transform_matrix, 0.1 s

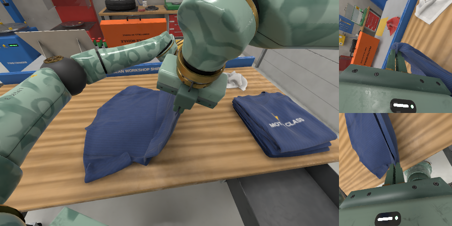R 392 69 1113, 27 24 -93, 4 -97 -24, 3. L 780 181 1075, 89 1 -46, -42 -39 -82, 4. Base. Head 17 46. Camera 159 22 1336, 67 21 -72, 30 -96 0
right matrix: 0.963 0.035 0.267 0.392 -0.030 -0.971 0.237 0.069 0.268 -0.237 -0.934 1.113; gripper: 0.003
left matrix: 0.192 -0.418 0.888 0.780 -0.919 -0.393 0.014 0.181 0.344 -0.819 -0.459 1.075; gripper: 0.004
base: 0.000 0.000 0.000
head: 0.300 0.799

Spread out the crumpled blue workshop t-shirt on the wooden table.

right matrix: 0.963 0.037 0.266 0.392 -0.028 -0.971 0.236 0.071 0.267 -0.235 -0.935 1.113; gripper: 0.000
left matrix: 0.191 -0.415 0.889 0.780 -0.919 -0.394 0.013 0.183 0.345 -0.820 -0.457 1.074; gripper: 0.002
base: 0.008 -0.029 -0.001
head: 0.303 0.799
